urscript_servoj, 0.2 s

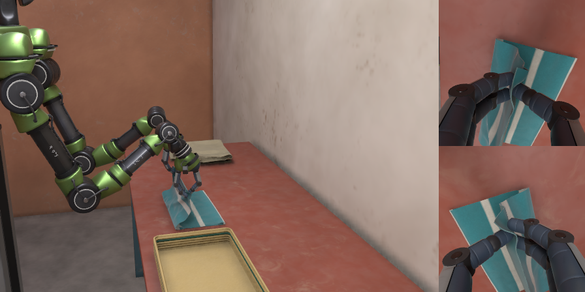R joints -13 17 109 -13 -90 -161, 577 -126 927, -3 2 -100, -99 16 3, 0, tips 0 -7 142, 12 3 144, -12 3 144. L joints -11 15 112 -12 -91 -162, 568 143 927, -4 -2 -100, 98 18 -4, 0, tips 0 6 142, 12 -4 144, -12 -6 145. Torso joints 588. Base. Camera 335 -1620 1539, 23 93 -28, 97 -24 0
servoj([-0.2346, 0.2952, 1.9079, -0.2347, -1.5737, -2.8145]) # right
rq_move(255) # right
set_thumb([0.000, -0.007, 0.142]) # right
set_index([0.012, 0.003, 0.144]) # right
set_middle([-0.012, 0.003, 0.144]) # right
servoj([-0.1979, 0.2682, 1.9483, -0.2158, -1.5864, -2.8322]) # left
rq_move(255) # left
set_thumb([0.000, 0.006, 0.142]) # left
set_index([0.012, -0.004, 0.144]) # left
set_middle([-0.012, -0.006, 0.145]) # left
set_torso([0.588])
set_base([0.000, 0.000, 0.0000])

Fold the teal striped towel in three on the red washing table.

servoj([-0.1979, 0.4110, 1.7002, -0.1768, -1.5809, -2.8221]) # right
set_thumb([0.000, 0.007, 0.134]) # right
set_index([0.012, -0.008, 0.139]) # right
set_middle([-0.012, -0.008, 0.138]) # right
servoj([-0.1636, 0.3812, 1.7428, -0.1614, -1.5982, -2.8384]) # left
set_thumb([0.000, -0.009, 0.134]) # left
set_index([0.012, 0.007, 0.138]) # left
set_middle([-0.012, 0.007, 0.138]) # left
